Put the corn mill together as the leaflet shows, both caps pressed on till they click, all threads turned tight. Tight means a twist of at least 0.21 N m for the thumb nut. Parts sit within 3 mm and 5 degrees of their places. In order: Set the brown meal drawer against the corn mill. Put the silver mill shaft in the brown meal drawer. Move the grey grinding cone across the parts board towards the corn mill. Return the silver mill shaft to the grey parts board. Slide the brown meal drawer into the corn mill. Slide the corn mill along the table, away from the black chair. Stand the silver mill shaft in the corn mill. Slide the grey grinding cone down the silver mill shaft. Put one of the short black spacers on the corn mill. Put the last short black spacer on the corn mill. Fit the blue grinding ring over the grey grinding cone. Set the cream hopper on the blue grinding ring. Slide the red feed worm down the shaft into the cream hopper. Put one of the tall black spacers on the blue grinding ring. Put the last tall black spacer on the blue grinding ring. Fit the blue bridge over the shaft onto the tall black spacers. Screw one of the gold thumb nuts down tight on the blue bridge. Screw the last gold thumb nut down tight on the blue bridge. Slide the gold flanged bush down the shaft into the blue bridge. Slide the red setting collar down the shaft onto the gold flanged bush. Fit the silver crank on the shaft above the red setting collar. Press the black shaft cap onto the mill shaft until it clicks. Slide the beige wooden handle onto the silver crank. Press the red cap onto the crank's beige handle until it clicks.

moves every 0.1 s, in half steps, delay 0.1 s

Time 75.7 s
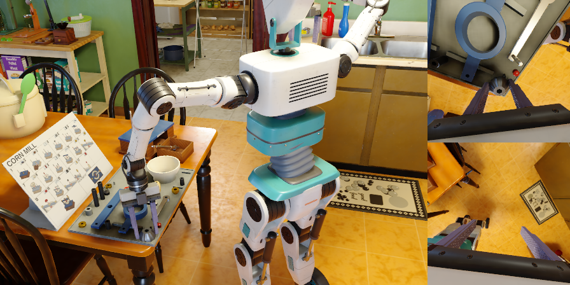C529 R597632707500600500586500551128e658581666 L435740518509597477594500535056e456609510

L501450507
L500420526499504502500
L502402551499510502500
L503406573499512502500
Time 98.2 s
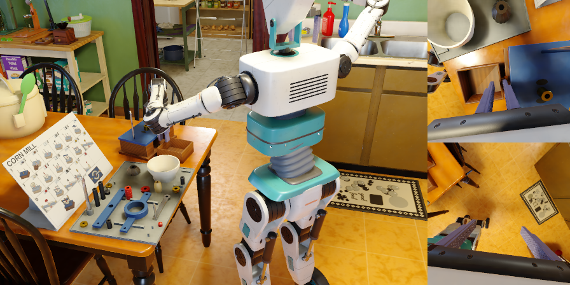C529 R597632707500600500586500551128e658581666 L435728661500600500409500541024e443664587

L500524500
L500514500
L500504500
hold
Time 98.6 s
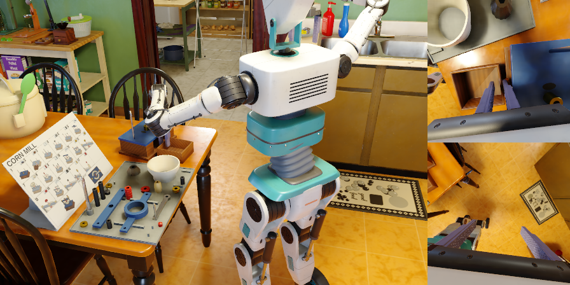C529 R597632707500600500586500551128e658581666 L435733661500600500409500541024e444666587

L500500500500500500476
hold
hold
hold
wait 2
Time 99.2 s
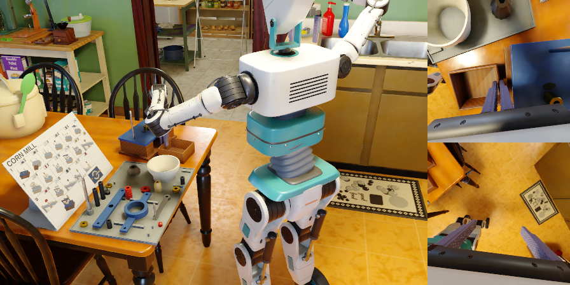C529 R597632707500600500586500551128e658581666 L435733661500600500409500541006e444666587

hold
hold
L503482499
L506460496
L511436496
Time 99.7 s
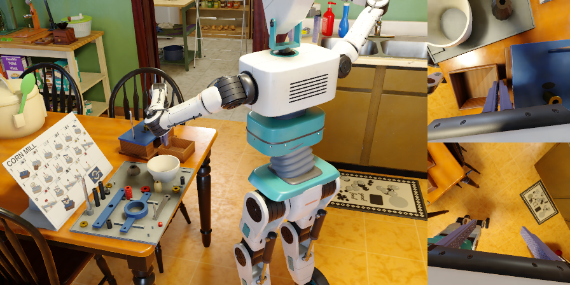C529 R597632707500600500586500551128e658581666 L436730661500600500409500541006e444666586

L516422494
L517412492
L517412492e486468503
L521434492498510499500
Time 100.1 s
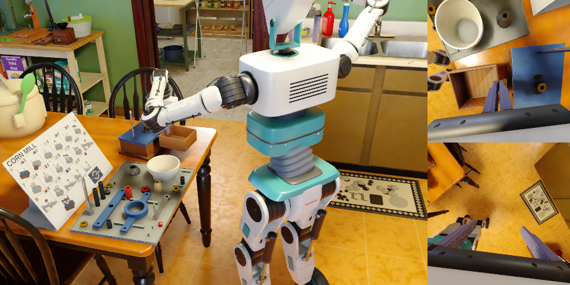C529 R597632707500600500586500551128e658581666 L439713659500600500409499541006e441662586

L521460492498520499500
L520480494498528499500
L518488495501534498500
L518496495501536498500
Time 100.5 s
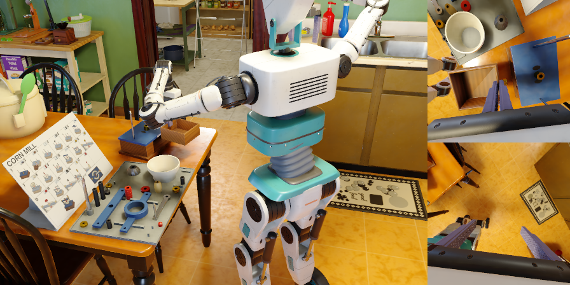C529 R597632707500600500586500551128e658581666 L443705658500600500417500555006e440658586

L518498495500536500500
L519500495498536499500e495486498
L521498496498534499500e491478496
L519498495499534497500e493484497
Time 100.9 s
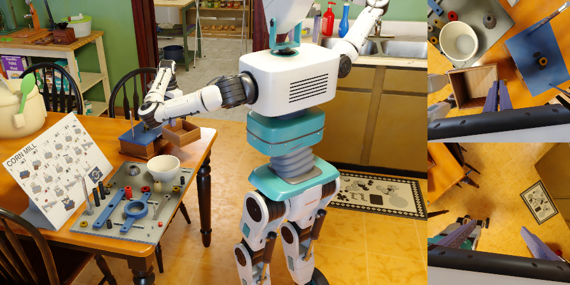C529 R597632707500600500586500551128e658581666 L447705657499600500435500576006e439657585

L520500494499536497500
L520500494501536498500
L520500494500534500500
L520498494500534500500
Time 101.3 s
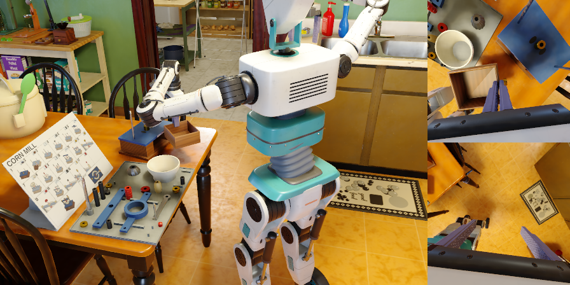C529 R597632707500600500586500551128e658581666 L452705656500600500457500591006e438655584

L521498496498536499500
L519500495498534499500
L519500495500534500500
L520498494500536500500
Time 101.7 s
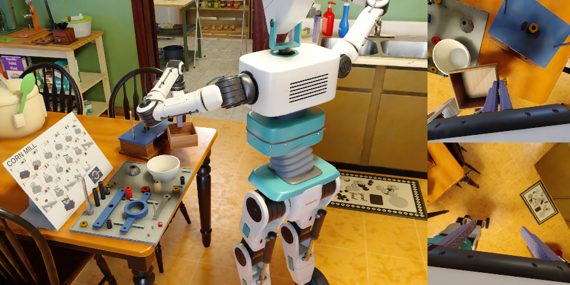C529 R597632707500600500586500551128e658581666 L456705655500600500483500598006e438655584

L520498494498536499500
L519498495498534499500
L519500495500534500500
L519500495500534500500
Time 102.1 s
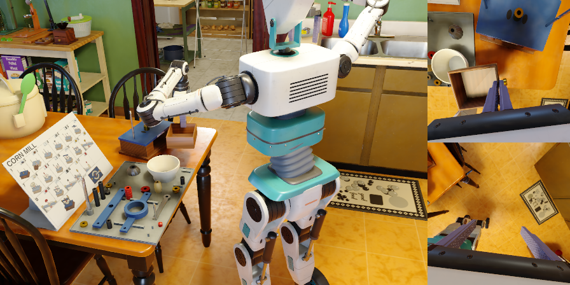C529 R597632707500600500586500551128e658581666 L460705654500600500510500600006e438655584

L518500495498530499500
L515498496498524499500
L510498498500522500500
L505500498500542500500
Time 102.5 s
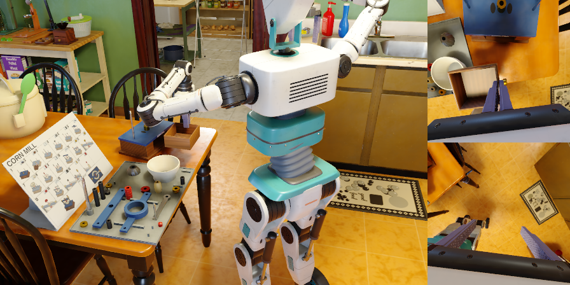C529 R597632707500600500586500551128e658581666 L464705653500600500531500595006e438655585

L501500498500568500500e495486498
L500498500500586500500
L500498500500596500500
L500500500498600499500
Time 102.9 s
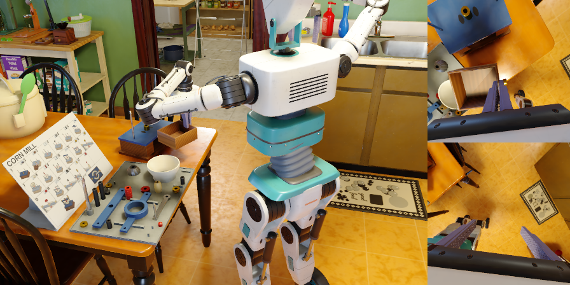C529 R597632707500600500586500551128e658581666 L464705653500600500575500566006e437653584

L498498499497600501500
L498498499499600502500
L500498500500598500500
L500500500500586500500
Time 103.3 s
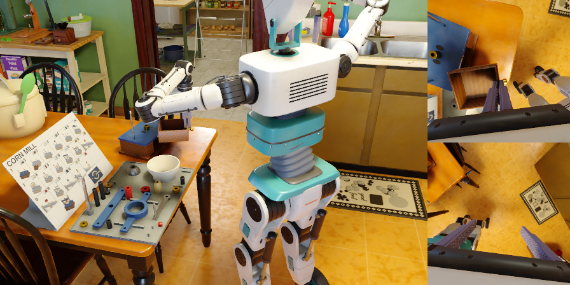C529 R597632707500600500586500551128e658581666 L464705653500600500600500496006e437651584

L500502500499570502500
L500516500501542503500
L499534502e499504493
L498552499500502500500
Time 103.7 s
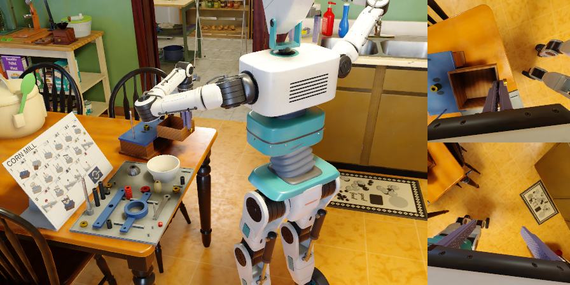C529 R597632707500600500586500551128e658581666 L464708653500600500589500455006e436650584

L497562501
L499566502
L497562501
L497550501
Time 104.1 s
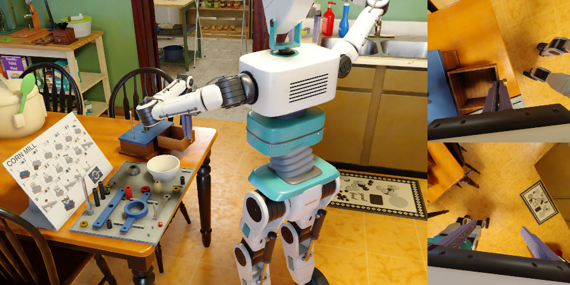C529 R597632707500600500586500551128e658581666 L464721653500600499589500454006e437654583

L499534502
L500516500
hold
hold
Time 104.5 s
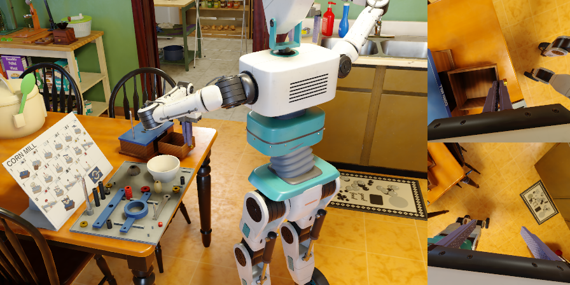C529 R597632707500600500586500551128e658581666 L464728653500600499589500454006e439658583

hold
hold
L491498507
L482498512500502500500
L477500514
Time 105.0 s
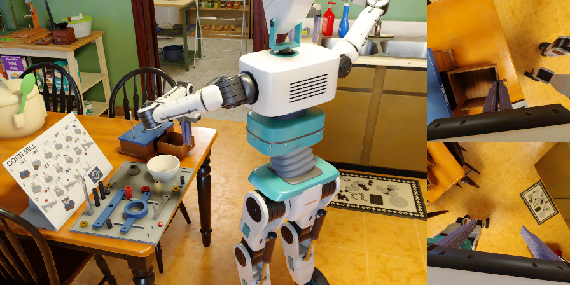C529 R597632707500600500586500551128e658581666 L462728654500600499589500454006e439658583

L476500511
L475498513
L471498516
L463498521
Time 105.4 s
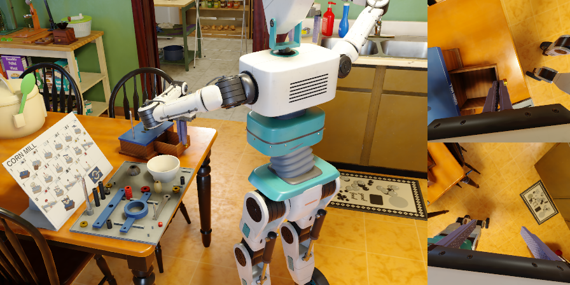C529 R597632707500600500586500551128e658581666 L457728656501600499589499454006e439657584

L451498527
L443500530
L441500531
L443498530
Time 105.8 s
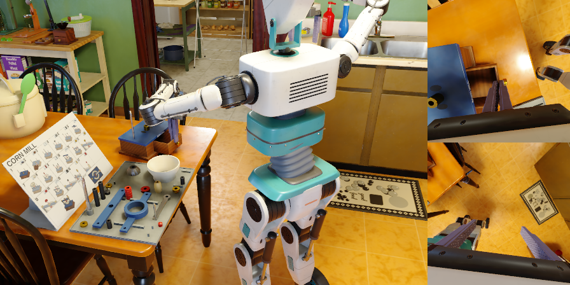C529 R597632707500600500586500551128e658581666 L446728662501600499589499454006e439656587

L449498526
L465502520
L477504514
hold
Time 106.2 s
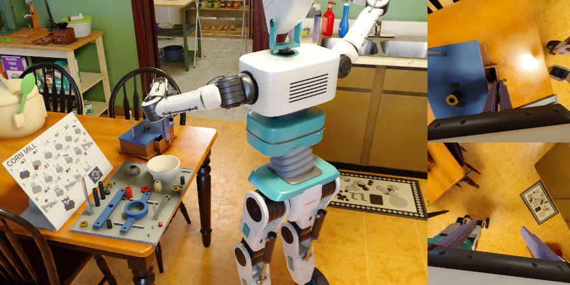C529 R597632707500600500586500551128e658581666 L436728667501600499589499454006e441655592

L497502501
hold
hold
L500500500501500498511
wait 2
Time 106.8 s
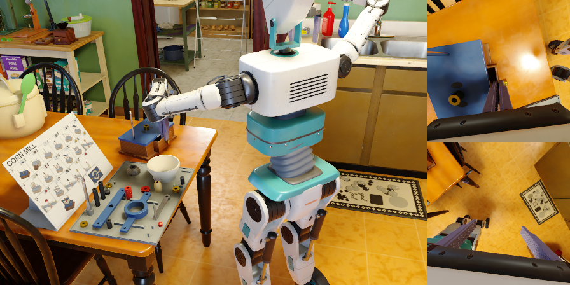C529 R597632707500600500586500551128e658581666 L436728668500600500589500454006e441655593

hold
L500498500
L501480498
L506462496499500502484
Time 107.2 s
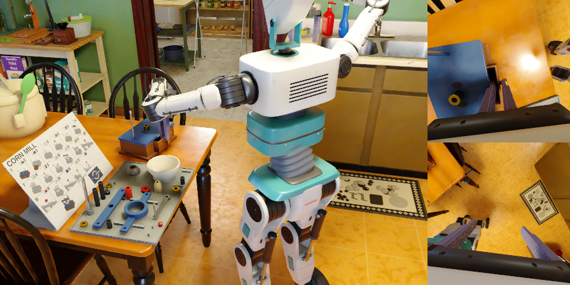C529 R597632707500600500586500551128e658581666 L436728667501600500589499454017e441655593

L529466484e487484484
L549486473
L543520475
L529548484
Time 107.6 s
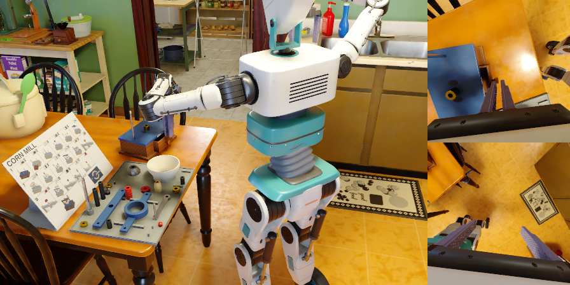C529 R597632707500600500586500551128e658581666 L443723664499600500589501454002e439653589

L511556494
L497548503
L483528510
L475510513
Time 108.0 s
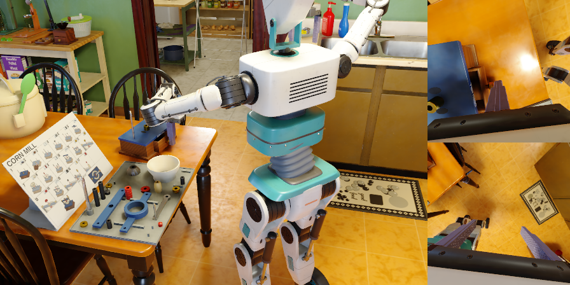C529 R597632707500600500586500551128e658581666 L444733663500600499589500454000e440657589

L474500515
L475500513
L480500511
L486500507
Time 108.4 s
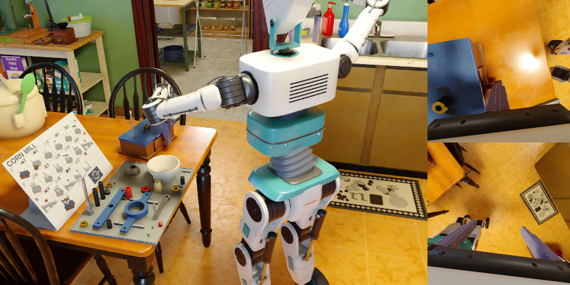C529 R597632707500600500586500551128e658581666 L439734665500600499589500454000e441657591

L492500503
hold
hold
L505478498
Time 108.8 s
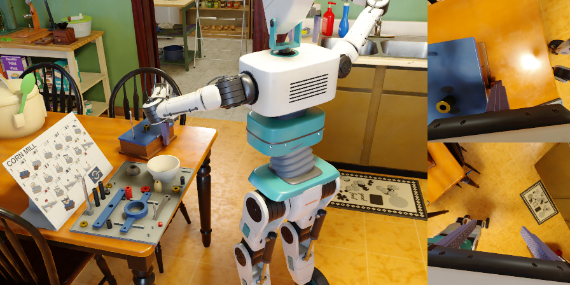C529 R597632707500600500586500551128e658581666 L437734666500600500589500454000e442657592

L511454496
L508430497
L502416496500498500540
L493420497500488500540
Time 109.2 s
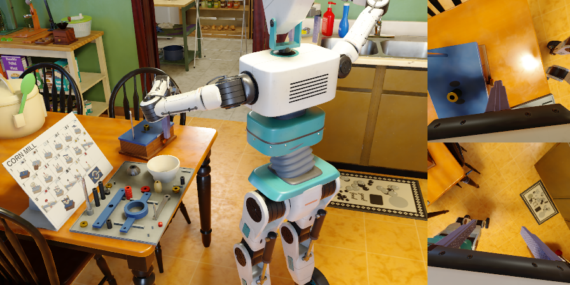C529 R597632707500600500586500551128e658581666 L438722666499600500589501454000e440654591

L486434496498478499540e491468500
L481444494498470499540
L477446492498464499540
L477446492498462499540
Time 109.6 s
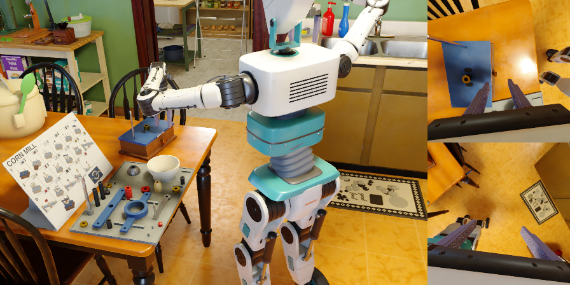C529 R597632707500600500586500551128e658581666 L435708665499600500596500471063e438647590

L477444492498462499537
L477446492498464499500
L477446492498464499500
L477448492497462501500
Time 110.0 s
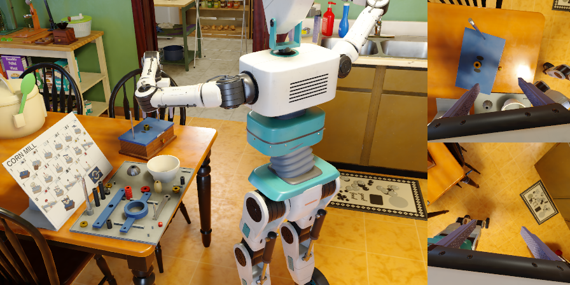C529 R597632707500600500586500551128e658581666 L430696663500600499600500499111e437643590

L476450494497462501500
L476460494498464499500
L477470492498464499500
L477476492500462500500
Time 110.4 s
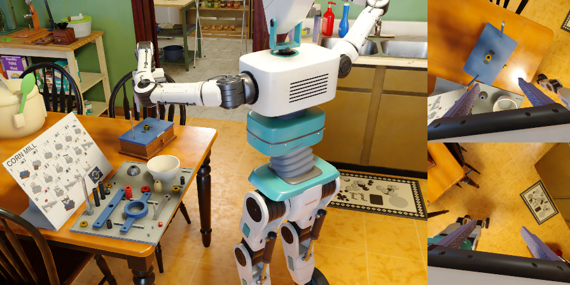C529 R597632707500600500586500551128e658581666 L425686661501600498596499527111e436638591

L477480492500462500500e495478496
L477486492498464499500e496474494
L476488494498464499500e499482497
L477492492498462499500e499490502
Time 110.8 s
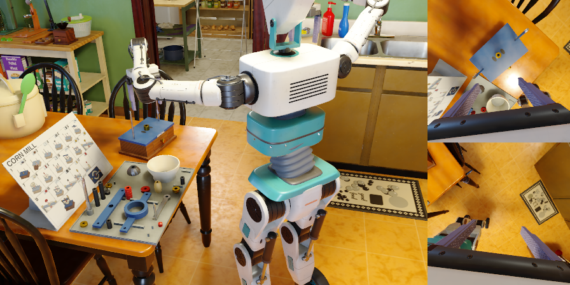C529 R597632707500600500586500551128e658581666 L420682660502600497585499553111e436634591

L475494491498462499500
L475496491500464500500
L476498494499464502500
L477502492497464501500
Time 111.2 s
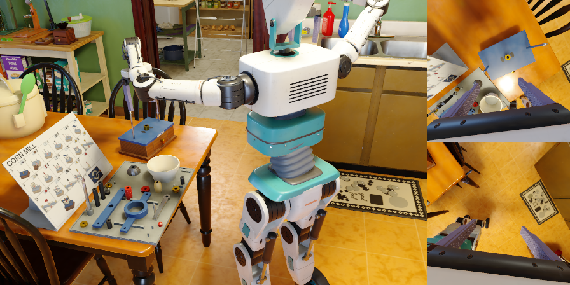C529 R597632707500600500586500551128e657581666 L415681658504600498566499575111e435633591

L480500496498466499500
L485500495500474500500
L488500497500484500500
L495502498500492500500
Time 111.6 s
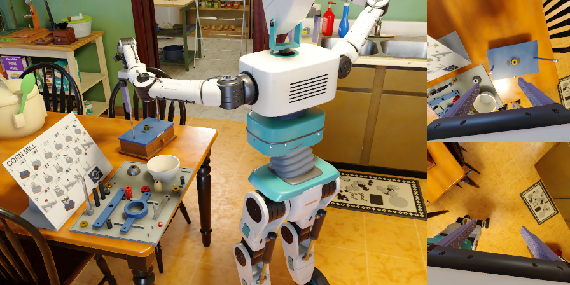C529 R597632707500600500586500551128e657581666 L411681657504600497549500587111e436633591

hold
hold
hold
B503500500
B514500500
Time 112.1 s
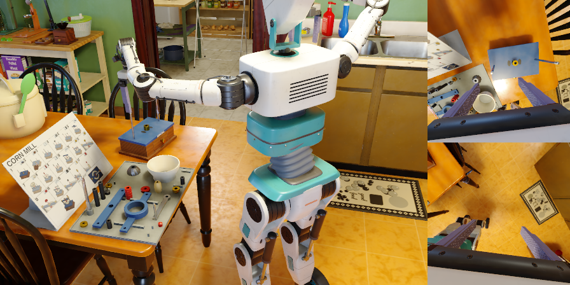C529 R597632707500600500586500551128e657581666 L411681657505600498546500589111e436633591

B530500501
B545500501
B553500501
B556500501
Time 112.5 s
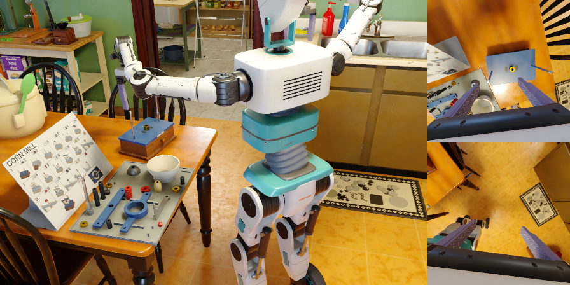C529 R591632717500600500586500551128e652581676 L405681666504600498546500589111e430633601

B553500501
B546500500
B534500500
B518500500
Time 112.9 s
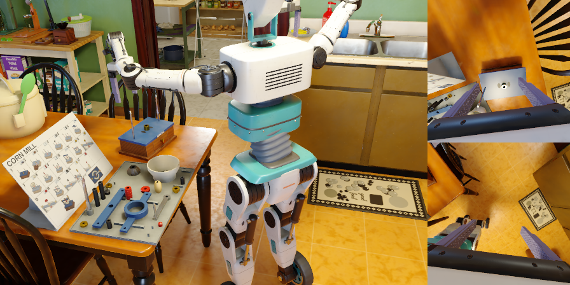C529 R579633737500600500586500551128e640581696 L393682686505600497546500589111e418633620

L502496496
hold
hold
hold
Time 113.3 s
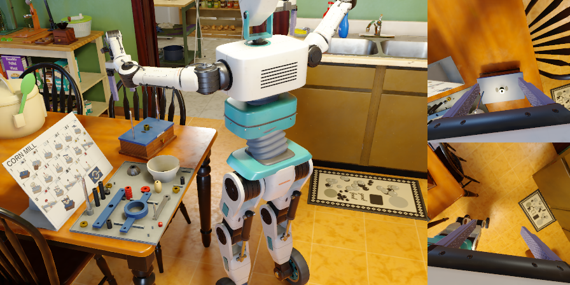C529 R577632741500600500586500551128e637581700 L391681689505600497546500589111e416633624

hold
hold
hold
L500522500
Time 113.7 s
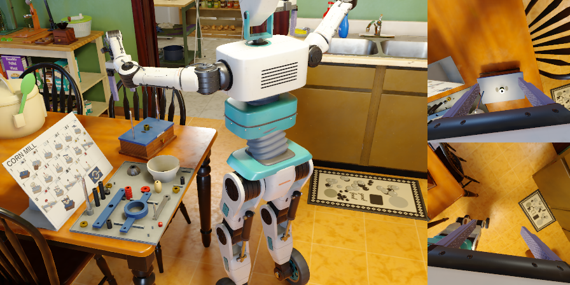C529 R577632741500600500586500551128e637581699 L391681689504600498546500589111e416633624

L499548502
L497572501
L497588503
L498598504
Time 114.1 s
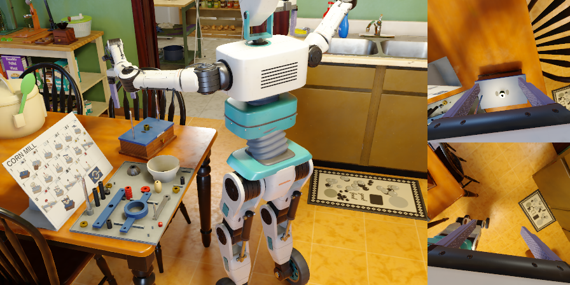C529 R577632741500600500586500551128e637581700 L390693690505600497546500589111e416637624

L498598504
L499594502
L501590503
L501582503e508526506
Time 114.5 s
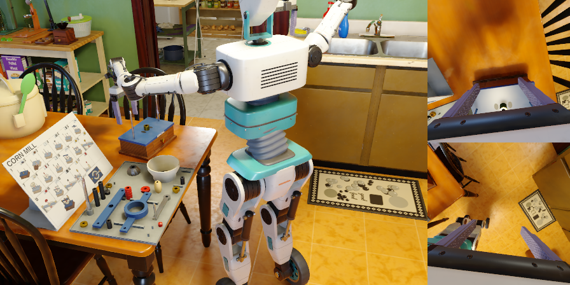C529 R577632741500600500586500551128e637581700 L390714690505600497546500589111e417646624

L500574500
L503568499
L503568499
L501562498
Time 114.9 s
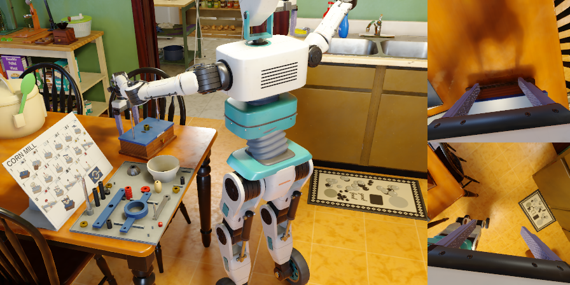C529 R577632741500600500586500551128e637581700 L390729690505600497546500589111e420652625

L503554499
L503542499
L500530500
L503516499
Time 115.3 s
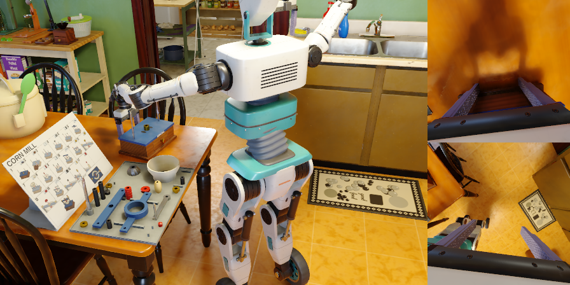C529 R577632741500600500586500551128e637581700 L391740690505600497546500589111e423657627

L508504497
L509498495
L509500495
L511500494
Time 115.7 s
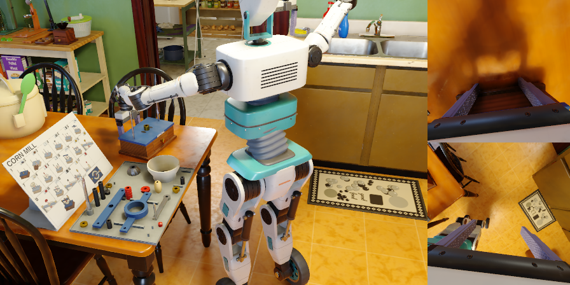C529 R577632741500600500586500551128e637581700 L392742689504600498545500589111e422658626

L514502493
L519502491
L522502490
hold
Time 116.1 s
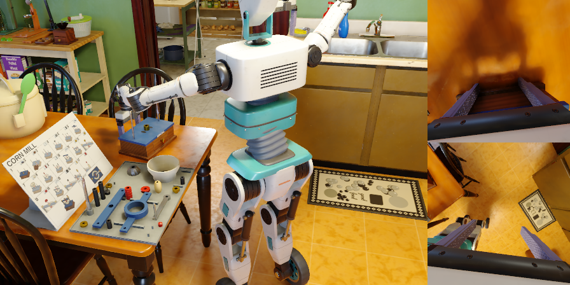C529 R576632741500600500586500551128e637581700 L392742689502600499545500589111e421658623

L524504491
hold
hold
L528506486
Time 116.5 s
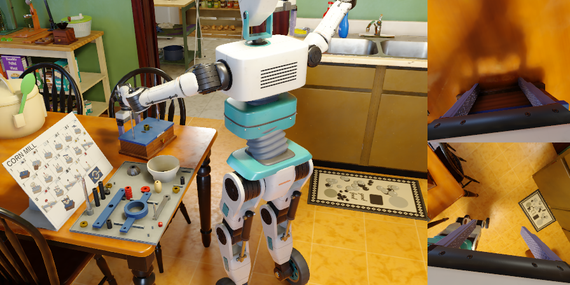C529 R576632741500600500586500551128e637581700 L392742689501600500545500589111e421658622

L532506486495498491500
L539506484
L544506484
L547506483494496489500
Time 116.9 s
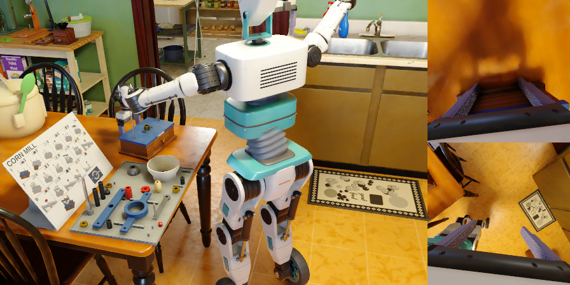C529 R576632741500600500586500551128e637581700 L392742689500600500545500589111e420658621

L547506483
L544508484
L541508485
hold
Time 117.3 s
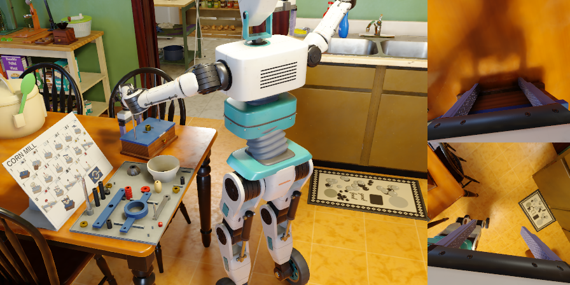C529 R576632741500600500586500551128e637581700 L394741688500600500544500590110e420658619

hold
hold
L547508483493496491500
L557508479493494491500
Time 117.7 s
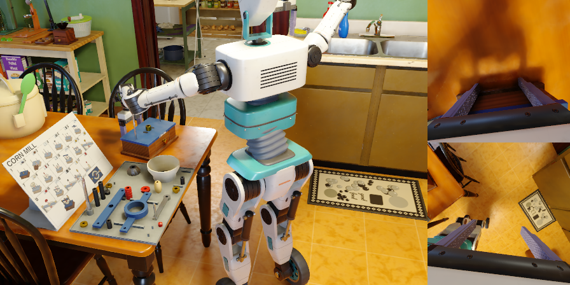C529 R576632741500600500586500551128e637581700 L394741688500600500544500590111e420659619

L564508478494492489500
L569508476495492487500
L574508476493490486500
L578510477e500504489
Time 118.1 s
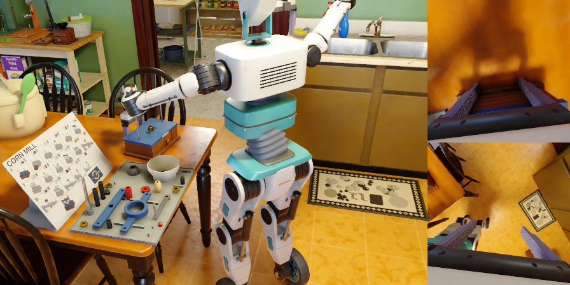C529 R576632741500600500586500551128e637581700 L397741686498600501541499591111e419659614

L579508478493492486500e498502488
L581508479494490484500
L581510479
L583510480492492483500
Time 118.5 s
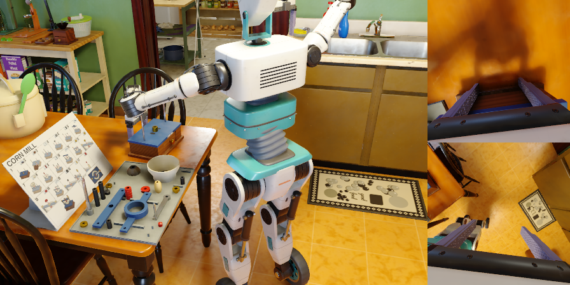C529 R576632741500600500586500551128e637581700 L402741684498600501537500593111e418658611

L583510480494492484500
L583510480494492484500
L585510480494492484500
L587508481495492482500
